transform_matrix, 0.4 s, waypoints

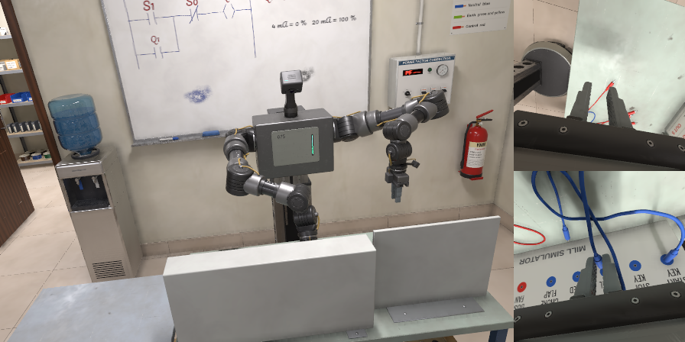R 689 -53 107, 60 -2 -80, 2 100 -1, 11. L 400 360 211, 0 0 -100, 100 0 0, 24. Base. Camera 1724 -261 960, -92 4 -39, 8 99 -9
right matrix: -0.797 0.021 0.603 0.689 0.014 1.000 -0.017 -0.053 -0.603 -0.005 -0.797 0.107; gripper: 0.011
left matrix: -0.001 1.000 -0.003 0.400 1.000 0.001 0.000 0.360 0.000 -0.003 -1.000 0.211; gripper: 0.024
base: 0.000 0.000 0.000

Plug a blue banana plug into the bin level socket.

right matrix: -0.795 0.017 0.606 0.700 0.011 1.000 -0.013 -0.053 -0.606 -0.004 -0.795 0.104; gripper: 0.000
left matrix: -0.001 1.000 -0.003 0.400 1.000 0.001 -0.001 0.360 -0.001 -0.003 -1.000 0.212
